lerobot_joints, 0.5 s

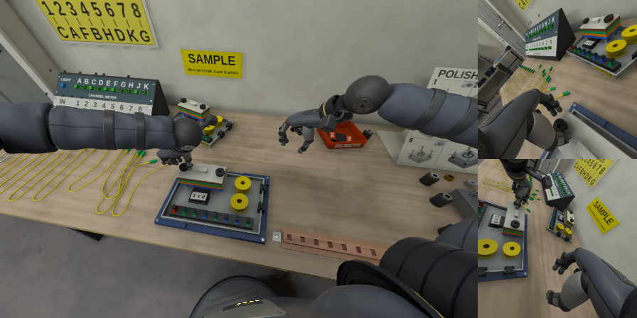R joints 126 81 -119 127 88 -56 17, 450 -281 975, 0 0 -100, 87 50 0, 40, tips 14 19 124, 24 74 125, 6 74 125, -10 40 66, -21 39 60. L joints 105 16 -114 103 69 -89 126, 538 69 891, 0 0 -100, -79 -62 0, 38, tips 20 -19 125, 24 -72 126, 7 -72 125, -10 -40 66, -22 -39 59. Torso joints 622. Base. Head -15 48. Camera 126 -21 1332, 65 -17 -74, -26 -97 0
{"right_j1.pos": 126.3, "right_j2.pos": 81.1, "right_j3.pos": -119.4, "right_j4.pos": 126.7, "right_j5.pos": 87.8, "right_j6.pos": -56.2, "right_j7.pos": 17.5, "right_grip.pos": 41, "right_thumb_x.pos": 14.5, "right_thumb_y.pos": 19.4, "right_thumb_z.pos": 124.0, "right_index_x.pos": 24.3, "right_index_y.pos": 73.7, "right_index_z.pos": 124.9, "right_middle_x.pos": 6.3, "right_middle_y.pos": 74.2, "right_middle_z.pos": 125.0, "right_ring_x.pos": -9.7, "right_ring_y.pos": 40.1, "right_ring_z.pos": 66.2, "right_little_x.pos": -21.2, "right_little_y.pos": 38.8, "right_little_z.pos": 59.8, "left_j1.pos": 104.8, "left_j2.pos": 16.3, "left_j3.pos": -113.9, "left_j4.pos": 102.6, "left_j5.pos": 68.8, "left_j6.pos": -88.7, "left_j7.pos": 126.2, "left_grip.pos": 40, "left_thumb_x.pos": 20.0, "left_thumb_y.pos": -18.7, "left_thumb_z.pos": 124.7, "left_index_x.pos": 23.5, "left_index_y.pos": -72.5, "left_index_z.pos": 125.5, "left_middle_x.pos": 6.7, "left_middle_y.pos": -71.9, "left_middle_z.pos": 124.8, "left_ring_x.pos": -10.2, "left_ring_y.pos": -40.0, "left_ring_z.pos": 65.7, "left_little_x.pos": -21.7, "left_little_y.pos": -39.2, "left_little_z.pos": 59.5, "t1.pos": 622.3, "forward.pos": 0.0, "left.pos": 0.0, "turn_left.pos": 0.0, "pan.pos": -15.1, "tilt.pos": 48.0}

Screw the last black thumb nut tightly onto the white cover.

{"right_j1.pos": 126.3, "right_j2.pos": 81.1, "right_j3.pos": -119.3, "right_j4.pos": 126.8, "right_j5.pos": 87.8, "right_j6.pos": -56.3, "right_j7.pos": 17.6, "right_grip.pos": 41, "right_thumb_x.pos": 14.5, "right_thumb_y.pos": 19.3, "right_thumb_z.pos": 124.1, "right_index_x.pos": 24.3, "right_index_y.pos": 73.8, "right_index_z.pos": 124.8, "right_middle_x.pos": 6.3, "right_middle_y.pos": 74.3, "right_middle_z.pos": 125.0, "right_ring_x.pos": -9.7, "right_ring_y.pos": 40.3, "right_ring_z.pos": 65.8, "right_little_x.pos": -21.0, "right_little_y.pos": 38.7, "right_little_z.pos": 59.8, "left_j1.pos": 104.8, "left_j2.pos": 15.8, "left_j3.pos": -113.5, "left_j4.pos": 103.8, "left_j5.pos": 69.0, "left_j6.pos": -89.6, "left_j7.pos": 127.7, "left_grip.pos": 38, "left_thumb_x.pos": 14.4, "left_thumb_y.pos": -20.7, "left_thumb_z.pos": 124.9, "left_index_x.pos": 23.5, "left_index_y.pos": -72.6, "left_index_z.pos": 125.5, "left_middle_x.pos": 6.6, "left_middle_y.pos": -71.3, "left_middle_z.pos": 124.7, "left_ring_x.pos": -10.2, "left_ring_y.pos": -39.9, "left_ring_z.pos": 65.7, "left_little_x.pos": -21.5, "left_little_y.pos": -39.3, "left_little_z.pos": 59.5, "t1.pos": 622.3, "forward.pos": 0.0, "left.pos": 0.0, "turn_left.pos": 0.0, "pan.pos": -15.0, "tilt.pos": 48.0}
